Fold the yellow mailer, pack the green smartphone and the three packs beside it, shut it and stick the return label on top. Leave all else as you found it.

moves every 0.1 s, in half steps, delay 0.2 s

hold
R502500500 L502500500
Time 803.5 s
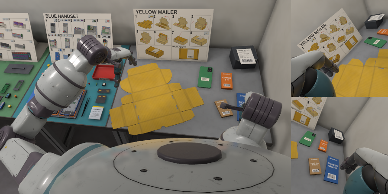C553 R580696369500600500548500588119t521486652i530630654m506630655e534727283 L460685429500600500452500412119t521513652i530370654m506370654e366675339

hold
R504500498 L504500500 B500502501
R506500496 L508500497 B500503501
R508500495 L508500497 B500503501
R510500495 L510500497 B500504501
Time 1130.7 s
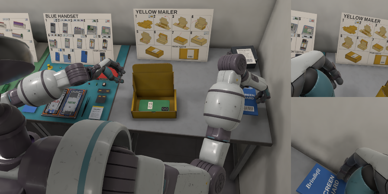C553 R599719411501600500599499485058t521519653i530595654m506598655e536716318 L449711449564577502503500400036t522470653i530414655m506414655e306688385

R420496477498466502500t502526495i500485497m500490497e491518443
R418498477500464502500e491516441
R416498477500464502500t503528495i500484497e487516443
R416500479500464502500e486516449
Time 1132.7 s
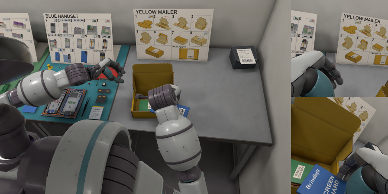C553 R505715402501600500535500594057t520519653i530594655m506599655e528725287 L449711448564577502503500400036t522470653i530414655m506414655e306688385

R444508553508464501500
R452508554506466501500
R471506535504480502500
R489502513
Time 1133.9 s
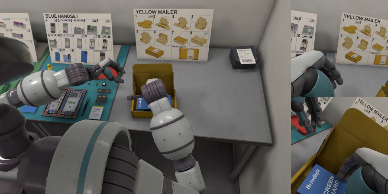C553 R491723417500600505506495600057t520519653i530594655m506599655e527725295 L449711449564577502503500400036t522470653i530414655m506414655e306688385

R500524502
R500520500
R500514500
R500508502
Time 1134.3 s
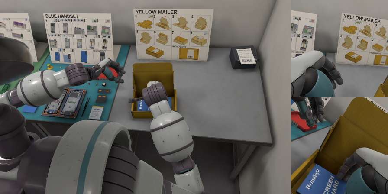C553 R491729418500600505506495600057t520519653i530594655m506599655e526726292 L449711448564577502503500400036t522470653i530414655m506414655e306688385

hold
hold
hold
Rt504530494i499482496m500488497
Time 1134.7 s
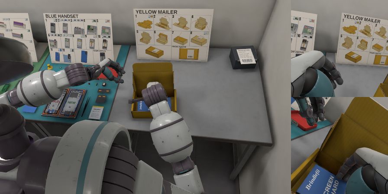C553 R491729418500600505506495600057t519519653i530594655m506599655e526726293 L449711448564577502503500400036t522470653i530414655m506414655e306688385

Rt503517498i499493499m500494499
Rt502501500i500504500m500501500
Rt502495500i500508500m500504500
Rt502494500i500509500
Rt502493500i500506500m499504500
Rt502493500i500501500
Rm499503499
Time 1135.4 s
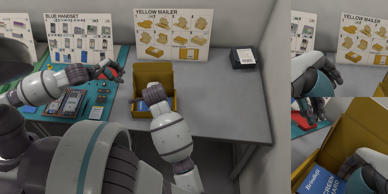C553 R491729418500600505506495600064t520517653i530602655m506601655e526726293 L449711448564577502503500400036t522470653i530414655m506414655e306688385

Rt502495500
hold
R502488496m500502500 L502486482503500508500i500501500m500501500
R501460492 L508460447510500521500t500495499i500503499m500502499
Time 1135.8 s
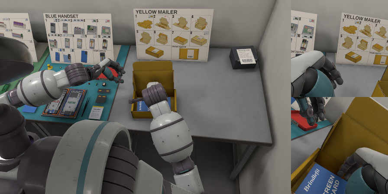C553 R491730418500600505506495600068t521514653i530602655m505603654e526726293 L449711448564577502503500400036t522470653i530414655m506414655e306688385

R506442481t500503500i500497500m501497501 L511440421515500531500t500499500i500501500m500501500e535486537
R515440465498500504500t499510500i500493500m501492500 L512436411515500535500t500496500i500503500m500502500e550482550
R536452451497500510500t499513500i500490500m500489500 L515438412515500537500t500492499i500505499m500503499e567480556
R559468441494498519500t499512500i500489500m500489500 L519438418515500535500t500502501i500499500m500499500e586480561
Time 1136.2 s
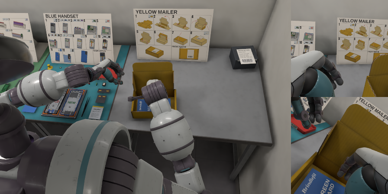C553 R492721415500600505506495600068t522513653i530601655m506602654e529724294 L449703437551586509503508400032t522468652i530415654m506415654e312685391

R582482445492494525500t500510500i500495500m500489500 L532440433513500533500e606476565
R599492461494490527500t500502500i500495500m500495500 L552446451509500531500m500498501e628472569
R611496480496486526500t500502500i500496500m500496500 L574448476506500528500e644466566
R614500494496482524500t500499500i500499500m499500500 L590454498506500526500e649460557
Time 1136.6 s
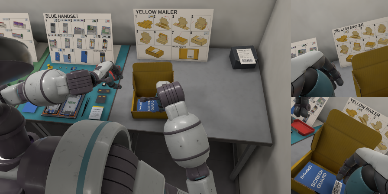C553 R505714403485599501503499600041t522527653i530590655m506588654e538718280 L453690421530594519500519402033t522468653i530415654m506415654e333681404

R601498505500480520500t500504500i500498500m500499500 L593456510504500522500e641454548
R575500512505480514500t500501500i500501500m500501500 L587462509504500518500e618432544
R554502515507482509500 L577466507503500516500e595394550
R538500525510478503500t500499500m500501500 L574464516505500514500e581364549
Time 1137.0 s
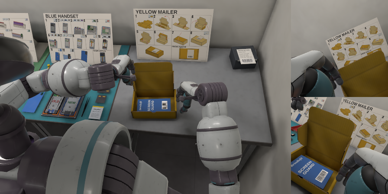C553 R527713402470595497489499599038t522529653i530587655m506587654e546712277 L472681421514597522497523403034t522469654i530415654m506415655e362670415

R529504536516472499500 L573470530503500514500e572358540
R526508542520468498500 L557484553503500510500e543368528
R524508542520468498500 L535500575500500504500e510398519
R520506542520468498500 L513504559e493448509
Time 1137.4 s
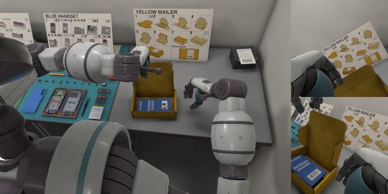C553 R535714409468595500470489595039t521528653i530588655m506588654e549710283 L487674426502597526494526404034t522469654i530415654m506415655e377640424

R520506544520468496500
R522504542520468496500e503496556
R522506540520468498500 L500500498
R516510541518466500500
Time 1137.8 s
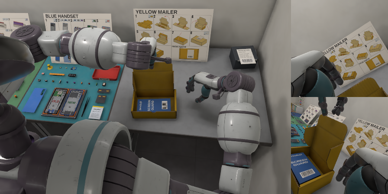C553 R540715418469595507447477582039t521528653i530588655m506588654e550709295 L490674435501597525494526403034t522469654i530415654m506415655e377634425

R508512542516466501500
R495516539514466501500
R487518537512464503500
R487518535510464503500
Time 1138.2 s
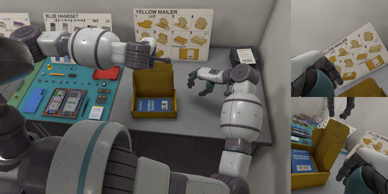C553 R542717427466593511429467562039t521528653i530588655m506588654e550707308 L490674435502597526494526404034t522469654i530415654m506415655e377634425

R487518535508464503500
R487518535508464503500
R485518537510464503500
R485518537510464503500
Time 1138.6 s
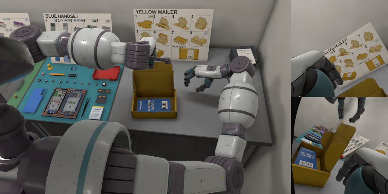C553 R539721435460591508416460537039t521528653i530588655m506588654e549704325 L490674435502597526494526404034t522469654i530415654m506415655e377634425

R485518535510464503500e500460574
R490512525506476501500e510464545
Re507484515
hold
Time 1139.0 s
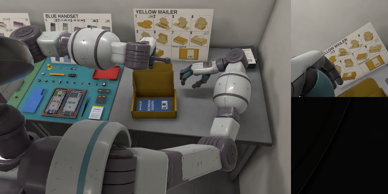C553 R536725443456590505411455510039t521528653i530588655m506588654e548697340 L490674435502597526494526404034t522469654i530415654m506415655e376634425

hold
hold
hold
hold
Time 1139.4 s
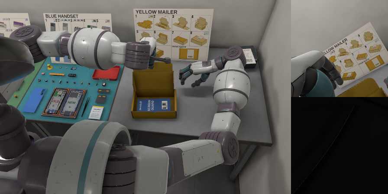C553 R536725443456590504411456509039t521528653i530588655m506588654e548697340 L490674435502597526494526404034t522469654i530415654m506415655e377634425

R500502502
hold
hold
L500514502t500497500m500501500
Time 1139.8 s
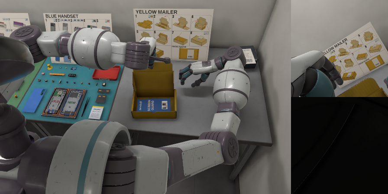C553 R536726443456590504411456509039t521528653i530588655m506588654e548697340 L490674435502597526494526404034t522469654i530415654m506415655e376634425

L501530506t500495500i500504501m500505500
L499538508
L501534508t500498500i500502500m500501500e498512498
L501534508t500499500i500502500m500501500
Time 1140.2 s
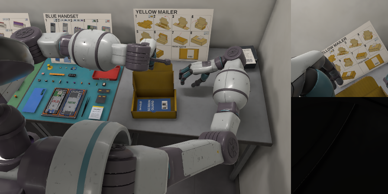C553 R536726443456590504411456509039t521528653i530588655m506588654e548697340 L490679436502597525494525403029t522466654i530416655m506418655e376637425

L501532508
L500522504i500502500
L500506502
hold
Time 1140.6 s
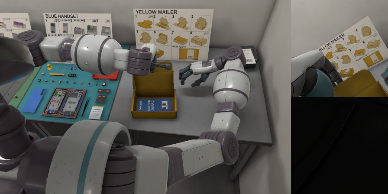C553 R536726443456590504411456509039t521528653i530588655m506588654e548697340 L490686438502597525494525403025t522465654i530419655m506419655e376640425

Lt500497500i500503500m500502500
Lt500494500i500507500m500505500
Lm500505500
Lt499494500i500507500m500506500
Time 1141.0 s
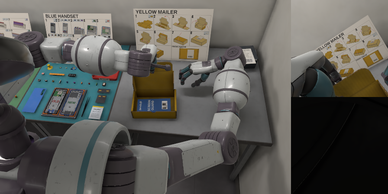C553 R536726443456590504411456509039t521528653i530588655m506588654e548697340 L490686438502597526494526404020t522462654i530423655m506422655e376640425

Lt499494500i500507500m500506500
Lt500494500i500507500m500506500
Lt500494499i500507499m500506499
Lt500494499m500506499
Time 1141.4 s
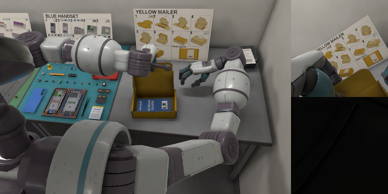C553 R536726443456590504411456509039t521528653i530588655m506588654e548697340 L490686438502597526494526404004t521455654i530431655m506429655e376640425

Lt501493498i500506498m500502499
Lt502480492i499514494m500504497
Lt504468486i499522490m501508495
Lt504465483i499524488m501510494
Lt505466484i500524488m501510495
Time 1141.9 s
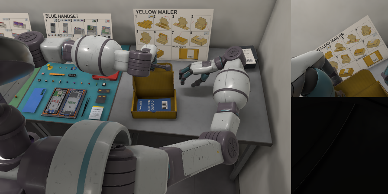C553 R536726443456590504411456509039t521528653i530588655m506588654e548697340 L490686438502597525494525403000t521452653i529434655m506433654e376640425

hold
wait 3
L500496498
hold
hold
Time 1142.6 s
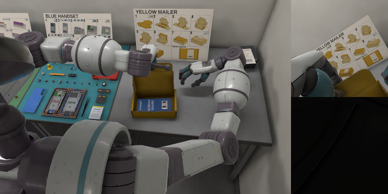C553 R536726443456590504411456509039t521528653i530588655m506588654e548697340 L490686438502597525494525403000t522451653i530434655m506433653e376640424

hold
Le502512498
Le501540492
Le501564486
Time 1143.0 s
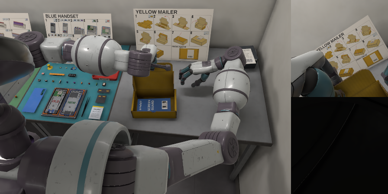C553 R536726443456590504411456509039t521528653i530588655m506588654e548697340 L490686437502597525494525403000t522451653i530434655m506433653e376641424

Le502572482
L502500500e504570480
Le506568477
Le508568473
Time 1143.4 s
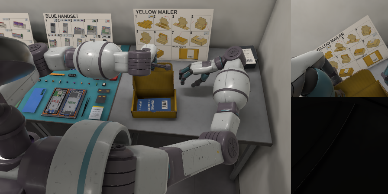C553 R536726443456590504411456509039t521528653i530588655m506588654e548697340 L491686437502597525494525403000t522451653i530434655m506433653e376656421

Le510566471
Le512564471
Le513564469
Le515562467
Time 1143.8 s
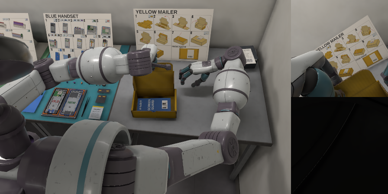C553 R536726443456590504411456509039t521528653i530588655m506588654e548696340 L491686437502597525494525403000t522451653i530434655m506433653e378670415

Le517558464
Le519556464
Le519556462
Le522554458
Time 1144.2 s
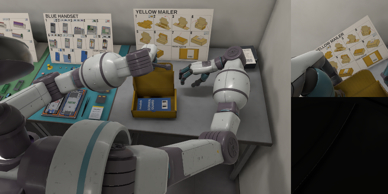C553 R536726443456590504411456509039t521528653i530588655m506588654e548696340 L491686438502597525494525403000t522451653i530434655m506433653e382683407

L500500496508500501500e513540467
L499502490520500500500
L499504486528500498500
L499502486530500497500
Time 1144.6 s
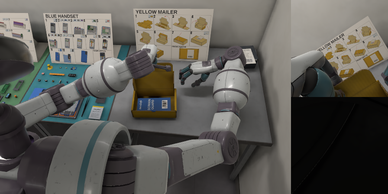C553 R536726443456590504411456509039t521528653i530588655m506588654e548696340 L491686437502595531494531405000t522451653i530434655m506433653e384692400

L499504486530500499500
L499506488530500499500
L499506488530502497500
L499506488530502497500e483496508
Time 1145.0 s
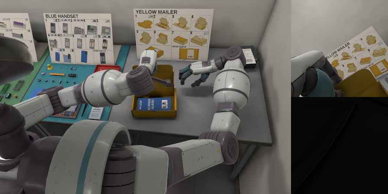C553 R536726443456590504411456509039t521528653i530588655m506588654e548696340 L490686435503586551495551414000t522451653i530434655m506433654e380693400

L499510490530500499500e487494507
L499510492530500499500e490506495
L499512490530500497500e488526481
L499514490530500497500e489538471
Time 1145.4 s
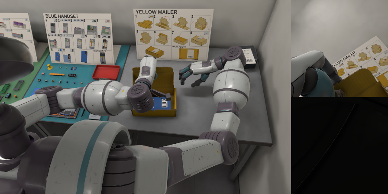C553 R536726443456590504411456509039t521528653i530588655m506588654e548696340 L490687433504572569495569428000t522451653i530434655m506432654e377693401

L499516492530500499500e489542467
L499518494530500499500e487540463
L500524496530500497500e485532471
L500528500532500497500
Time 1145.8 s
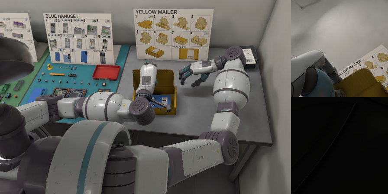C553 R536726443456590504411456509039t521528653i530588655m506588654e548696340 L490689432505556583497583444000t522450652i530433655m506432654e375702394

L501534506530500499500t504469485i499526488m500512494
L501538512528500500500e489510491
L501544516528500500500e490524477
L500550518528500500500e492526475
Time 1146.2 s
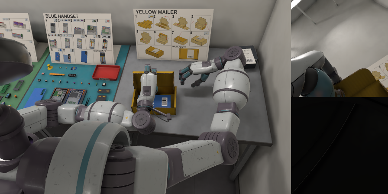C553 R536726443456590504411456509039t521528653i530588655m506588654e548696340 L490692431506536593499593464000t521449652i529433655m505432654e373704391

L499542516520500500500t505468485i500526488m502511495
L499526512508500501500
hold
hold
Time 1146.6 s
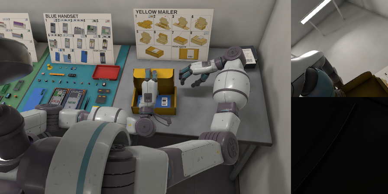C553 R536726443456590504411456509039t521528653i530588655m506588654e548696340 L490697434507519598499598481000t522451653i530433655m506432653e372707388

L502510504490498503500t501483494i499513495m500506498
L502502498484498503500t499500500i499500500m499500500
L501496494480500502500m500499500
L499488492478500502500t500500499i500499500
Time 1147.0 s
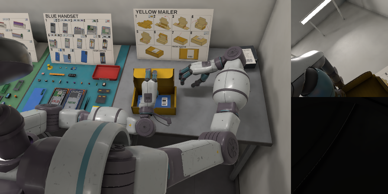C553 R536726443456590504411456509039t521528653i530588655m506588654e548697340 L490697433506523597499597477000t522452653i530432655m506432654e372707388

L499482488478500502500t500501499m500500499
L498480482480500502500i500500499m500500499
L500478472486500501500t500503500i500498499m500498499e510502495
L498474458490500501500t500506501i500492499m500493500e512502495
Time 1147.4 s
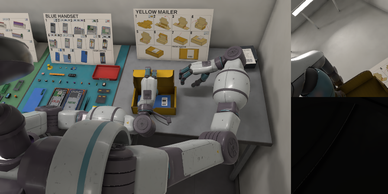C553 R536726443456590504411456509039t521528653i530588655m506588654e548697340 L490694430506537593498593463003t522453652i530430656m506430654e372709387

L498470450492500501500t500510501i500488499m500488501e513514483
L496470452492498501500t500512501i500489500m500488501e515530463
L497470470486498501500t500512500i500491500m500489500e519530462
L499468494476500502500t500512500i500491500m500490500
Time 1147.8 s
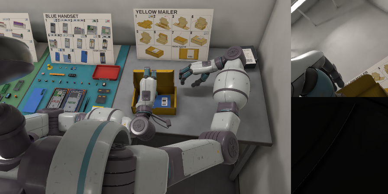C553 R536726443456590504411456509039t521528653i530588655m506588654e548696340 L489688420506543590497590457023t522462653i530419654m506418654e374712382

L501470512468500501500t500511500i500490500m500489500
L502472522466500501500t500511500i500489500m500489500
L502472524464500503500t500509500i500491500m500492500e538492503
L500470524462500503500t500506500m500496500e543488506
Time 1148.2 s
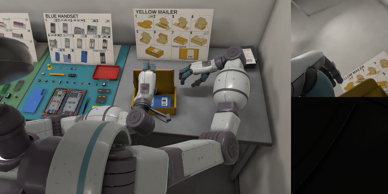C553 R536726443456590504411456509039t521528653i530588655m506588654e548696340 L490682421505562578496579438050t521476653i530407654m506405654e380714379

L502470524464500501500m500500501e542476518
L502474526464500501500m500501500e534456543
L503480530464500503500e523440558
L501488534462500503500e515438559
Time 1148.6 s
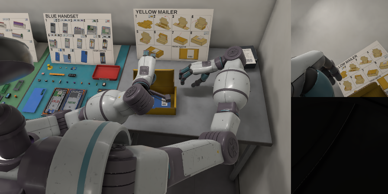C553 R536726443456590504411456509039t521528653i530588655m506588654e548697340 L490677425504581558495558419060t521482653i530402654m506402655e389708384

L501496538462500501500e509442553
L501504540462500501500e502446550
L502508542464500501500e500448544
L504510542464500501500e503458532
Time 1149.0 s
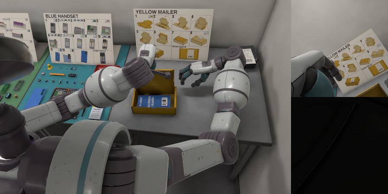C553 R536726443456590504411456509039t521528653i530588655m506588654e548697340 L490677432502594533494533406060t521482653i530401654m506402654e390696396

L501508532470500503500e504470522
Le501486510
L500500502498500498500
hold
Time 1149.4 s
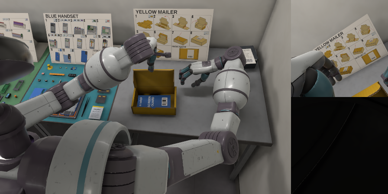C553 R536726443456590504411456509039t521528653i530588655m506588654e548696340 L490678438500599513494513401060t521482653i530401654m506402654e391689401

L500500500
R487514511500498502500 L501506516t500503500i499497500m500497500
R465538533501494508500 L505516540500504500500
R443548541501492510500 L506524546i500498500
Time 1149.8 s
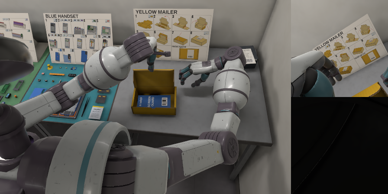C553 R535727444455589504411455508039t521528653i530588655m506588654e547697341 L491679439501599514494514401061t521483653i530401654m506401654e391689401

R430536532501494508500 L503528534500504500500
R427520514 L501528506
R426508502500498500500 L498526476500502500500e487516491
R431504496 L496524458e489518489
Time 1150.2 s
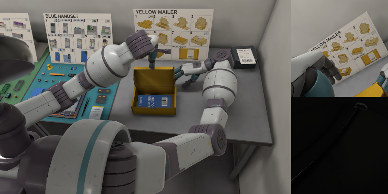C553 R521735451450587502414450504039t521528653i530588655m506588654e538700348 L492684445501599513491513401067t522486653i530399654m506399654e389690401

R441502495 L494524454498500500500e493522485
R451504492 L496526452494500501500e498524480
R461502491 L496528452494500501500e498524480
R469500489 L496530454494500501500t499499500
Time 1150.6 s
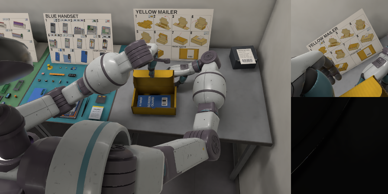C553 R507735449451587502413451504039t521528653i530588655m506588654e534705345 L491689435501599511490511401066t522485653i530399654m506399654e387695398

R473500488 L496534454494500501500
R479498492 L496536458494500501500
L497540462492500503500t500501500
L497544466492500503500t500501500
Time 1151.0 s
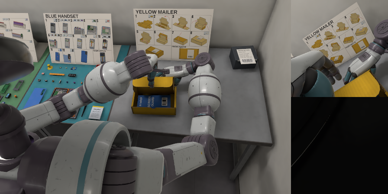C553 R501735447450587502413450504039t521528653i530588655m506588654e533708342 L490696425501600506491507401065t521484653i530399654m506399654e387701393

L499546468490500501500e492524479
L498536474492500501500
L499516488
hold
